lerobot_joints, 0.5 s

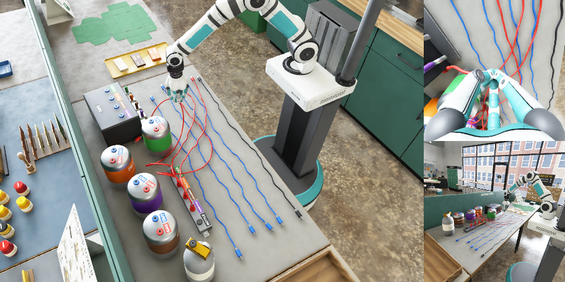R joints 20 37 95 0 48 -125, 600 -192 177, 0 -1 -100, -27 96 -1, 1, tips 0 -8 148, 6 -1 150, 3 8 150, -7 6 146, -13 -2 145. Torso joints 747. Base. Camera 1008 910 1285, -30 -56 -78, -88 47 0
{"j1.pos": 19.6, "j2.pos": 37.3, "j3.pos": 94.9, "j4.pos": -0.2, "j5.pos": 47.5, "j6.pos": -125.3, "grip.pos": 1, "thumb_x.pos": 0.0, "thumb_y.pos": -8.1, "thumb_z.pos": 147.7, "index_x.pos": 5.9, "index_y.pos": -0.8, "index_z.pos": 149.9, "middle_x.pos": 2.7, "middle_y.pos": 8.2, "middle_z.pos": 149.6, "ring_x.pos": -6.5, "ring_y.pos": 6.4, "ring_z.pos": 145.9, "little_x.pos": -12.8, "little_y.pos": -2.1, "little_z.pos": 145.4, "t1.pos": 747.5, "forward.pos": 0.0, "left.pos": 0.0, "turn_left.pos": 0.0}

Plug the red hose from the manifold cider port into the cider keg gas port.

{"j1.pos": 19.1, "j2.pos": 30.7, "j3.pos": 90.5, "j4.pos": -0.2, "j5.pos": 58.9, "j6.pos": -117.0, "grip.pos": 17, "thumb_x.pos": 0.0, "thumb_y.pos": 16.2, "thumb_z.pos": 130.1, "index_x.pos": -29.1, "index_y.pos": 9.7, "index_z.pos": 122.4, "middle_x.pos": -15.8, "middle_y.pos": -21.8, "middle_z.pos": 121.6, "ring_x.pos": 11.9, "ring_y.pos": -16.6, "ring_z.pos": 123.3, "little_x.pos": 13.9, "little_y.pos": 4.3, "little_z.pos": 125.1, "t1.pos": 747.5, "forward.pos": -0.1, "left.pos": -0.2, "turn_left.pos": 0.0}
